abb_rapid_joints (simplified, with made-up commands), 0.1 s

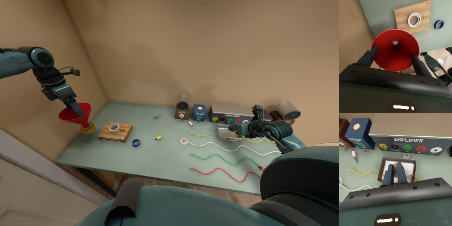R joints -31 42 31 122 -134 56 7, 396 -463 79, 72 -6 -69, -7 -100 0, 11. L joints 107 34 -111 64 109 -86 157, 581 263 215, -1 -2 -100, -77 -64 2, 90. Torso joints 417. Base. Head -16 42. Camera 109 -23 532, 71 -21 -67, -28 -96 0
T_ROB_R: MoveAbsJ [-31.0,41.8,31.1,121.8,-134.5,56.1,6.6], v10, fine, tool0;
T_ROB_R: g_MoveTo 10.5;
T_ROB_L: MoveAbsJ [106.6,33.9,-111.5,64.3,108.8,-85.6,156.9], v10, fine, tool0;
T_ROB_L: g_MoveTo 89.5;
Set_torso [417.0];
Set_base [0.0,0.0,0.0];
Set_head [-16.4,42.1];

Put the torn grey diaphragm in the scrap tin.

T_ROB_R: MoveAbsJ [-30.1,40.6,28.4,120.0,-136.4,54.1,6.0], v150, fine, tool0;
T_ROB_R: g_MoveTo 7.9;
T_ROB_L: g_MoveTo 95.1;
Set_base [0.1,0.0,0.0];
Set_head [-16.2,42.0];
